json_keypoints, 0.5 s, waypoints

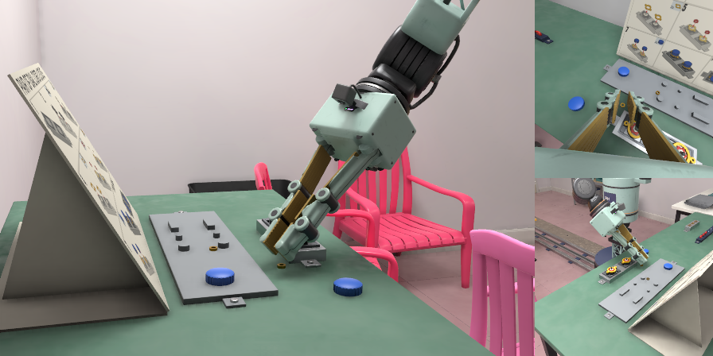R 684 701 42, -26 66 -70, 93 37 0, 20. Camera -75 957 293, 94 -28 -21, -29 -96 2
{"arm": {"points": [716.1, 622.4, 126.8, 666.0, 694.0, 42.2, 702.9, 708.9, 42.3]}}

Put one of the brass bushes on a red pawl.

{"arm": {"points": [716.5, 623.1, 113.4, 666.0, 693.9, 28.4, 702.8, 709.0, 28.4]}}
